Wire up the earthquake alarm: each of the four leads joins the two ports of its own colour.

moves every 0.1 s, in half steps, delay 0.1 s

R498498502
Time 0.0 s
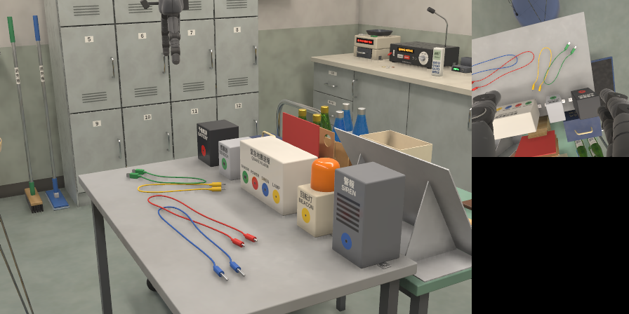C518 R455553670500600500483500598152t500408677i515590678m485590678e436445562

R498498502
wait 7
R498502502t500501500i500499500m500499500
R496518502t500509500i500491500m500491500
R496538502t500512500i500488500m500488500
R498546502t500511499i500489499m500489499
R498542502t500508499i500490499m500490499
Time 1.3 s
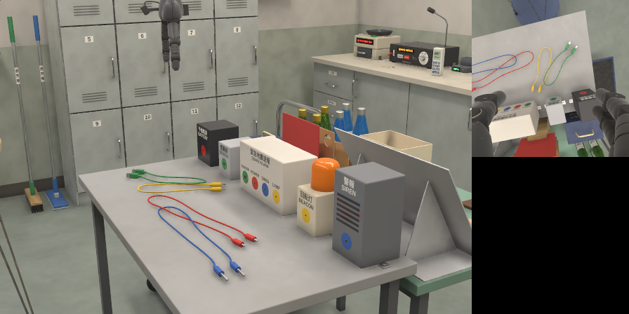C518 R455558670500600499483500598139t500418677i515580679m485580679e438448563

R496524502t500507500i500489500m500489500
R496508502t500506500i500488500m500488500
Rt500506500i500488500m500488500
Rt500507500i500488500m500488500
Rt500508500i500488500m500488500
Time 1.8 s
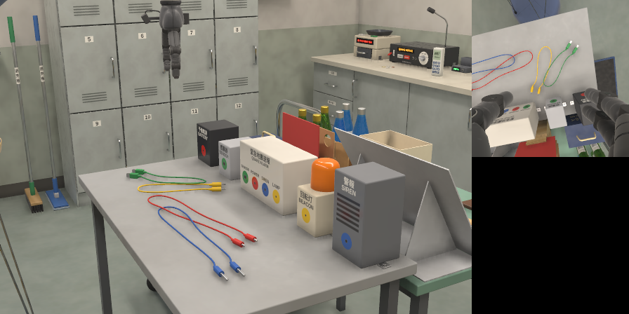C518 R455563670500600500483500598111t500429677i515562678m485562678e441451563

Rt500508500i500488500m500488500
R496496504t500509500i500488498m500488498
Rt500509500i500488492m500488492
Rt500510500i500488487m500488487
Rt500510500i500488485m500488485
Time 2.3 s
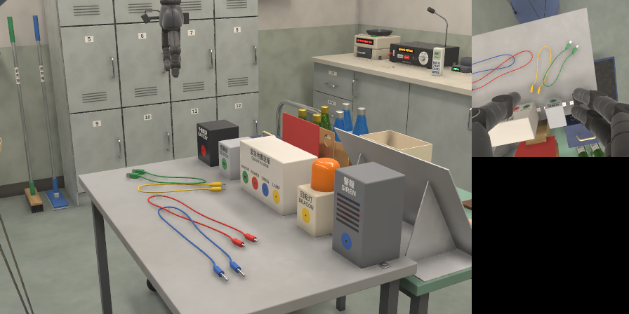C518 R455563670500600500483500598078t500442677i515543673m485543673e440451563

Rt500510498i500489490m500489490
Rt500512490i500490495m500490495
Rt500512485i500491498m500491498
Rt500512485
Rt500510491i500495500m500495500 B500499509
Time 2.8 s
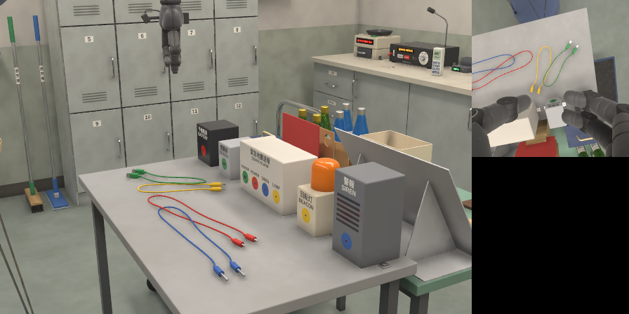C518 R455563670500600500483500598043t500461665i515526660m485526660e440451563

Rt500508496 B500497525
Rt500506499 B500494542
Rt500505500 B500492556
Rt500505500 B501491564
Rt500504499i500498499m500498499 B501491564
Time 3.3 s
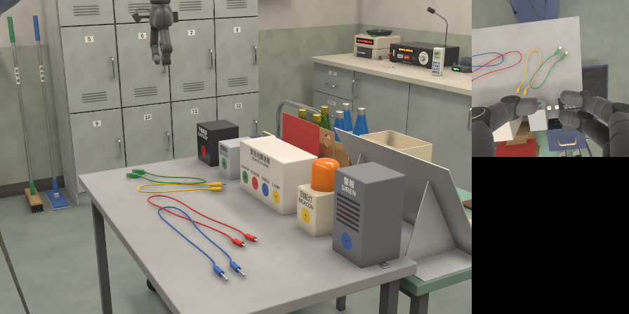C518 R444563687500600500470500595028t500472659i515523660m485523660e443451576

Rt500502500i500500499m500500499 B500492558
B500493546
Ri500501500m500501500 B500496529
hold
hold
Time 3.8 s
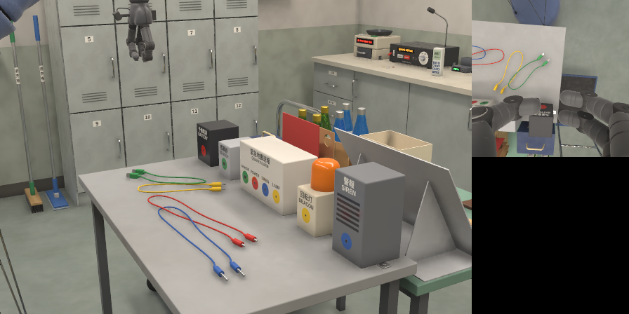C518 R427563706500600499455501589025t500475659i515523660m485523660e444451599

hold
R497498501
hold
hold
R514522480503506499500t500498500i500503501m500503501
R533550459505514498500t500497500
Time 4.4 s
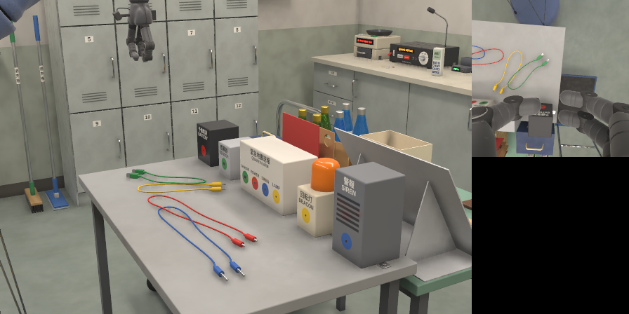C518 R427563706500600500455500589025t500475659i515523660m485523660e444451599

R552574439505520498500i500503500m500503500
R561582434507522498500e566552436
R562586430508524497500e565552429
R560584429508524497500e561556427
R558586430508524497500e557560428
